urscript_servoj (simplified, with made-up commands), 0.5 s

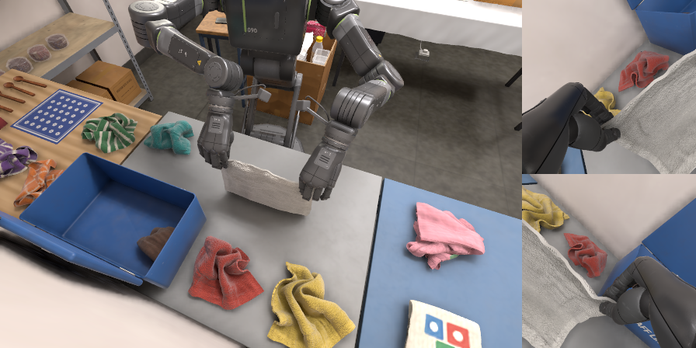R joints 101 9 -96 73 59 -70 71, 629 26 977, 8 0 -100, 100 2 8, 0, tips 13 38 125, 17 51 126, 4 51 125, -12 47 122, -28 49 109. L joints 73 37 -47 74 59 -72 7, 662 251 977, 8 -3 -100, -94 32 -8, 0, tips 16 -36 125, 19 -52 126, 4 -51 125, -12 -47 122, -28 -49 109. Torso joints 260. Base. Camera 978 214 1514, -53 -13 -84, -24 97 0
right: servoj([1.7582, 0.1610, -1.6723, 1.2821, 1.0267, -1.2187, 1.2322])
right: rq_move(255)
right: set_thumb([0.013, 0.038, 0.125])
right: set_index([0.017, 0.051, 0.126])
right: set_middle([0.004, 0.051, 0.125])
right: set_ring([-0.012, 0.047, 0.122])
right: set_little([-0.028, 0.049, 0.109])
left: servoj([1.2744, 0.6410, -0.8119, 1.2950, 1.0252, -1.2481, 0.1159])
left: rq_move(255)
left: set_thumb([0.016, -0.036, 0.125])
left: set_index([0.019, -0.052, 0.126])
left: set_middle([0.004, -0.051, 0.125])
left: set_ring([-0.012, -0.047, 0.122])
left: set_little([-0.028, -0.049, 0.109])
set_torso([0.260])
set_base([0.000, 0.000, 0.0000])

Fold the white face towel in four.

right: servoj([1.7063, 0.0914, -1.6890, 1.0597, 1.0905, -1.1377, 1.0903])
right: set_thumb([0.017, 0.063, 0.115])
right: set_index([0.019, 0.037, 0.120])
right: set_middle([0.005, 0.045, 0.122])
right: set_ring([-0.012, 0.048, 0.122])
left: servoj([1.3119, 0.5268, -0.8432, 1.0594, 1.0132, -1.2023, 0.0177])
left: set_thumb([0.018, -0.062, 0.115])
left: set_index([0.020, -0.038, 0.120])
left: set_middle([0.004, -0.045, 0.122])
left: set_ring([-0.012, -0.046, 0.122])
left: set_little([-0.028, -0.050, 0.109])
set_base([0.000, 0.000, -0.0001])
